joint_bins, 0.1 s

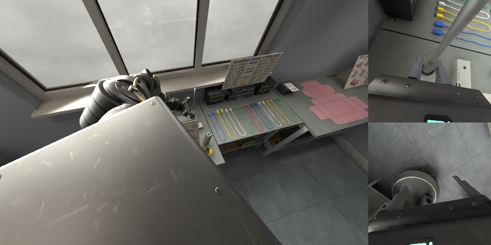R joints 14 47 -118 80 7 -31 150, 59 -401 654, 0 0 -100, -71 -71 1, 110. L joints 40 56 -110 58 22 9 -94, 507 526 812, 67 -24 -71, -34 -94 0, 31. Torso joints 927. Base. Head 55 57. Camera 90 57 1610, 32 45 -83, 82 -58 0

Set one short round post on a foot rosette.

128 128 128 128 128 128 128 255 128 128 128 128 128 128 128 115 128 128 128 128 128 128
